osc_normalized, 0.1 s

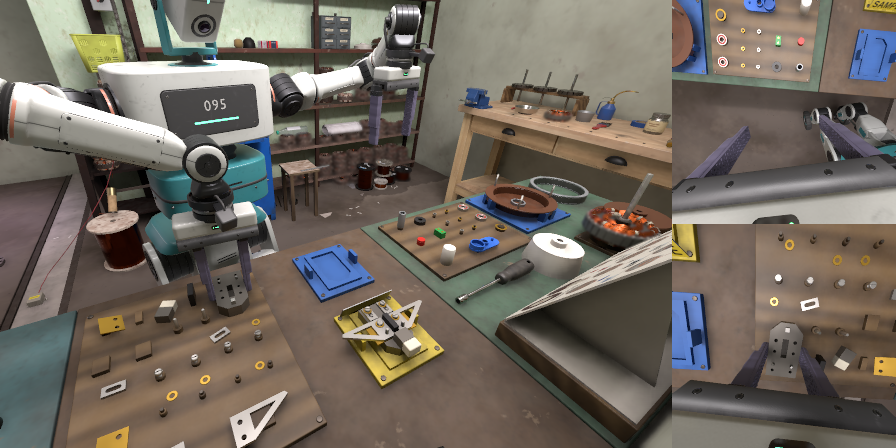R 370 -124 24, 0 0 -100, -30 -95 0, 56. L 316 400 219, 0 0 -100, 0 -100 0, 128. Base. Camera 832 -282 444, -62 59 -52, 68 74 2

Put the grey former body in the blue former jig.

[0.000, 0.000, 0.031, 0.000, 0.000, 0.000, 0.29, 0.000, 0.000, 0.000, 0.000, 0.000, 0.000, -1.00, 0.000, 0.000, 0.000]
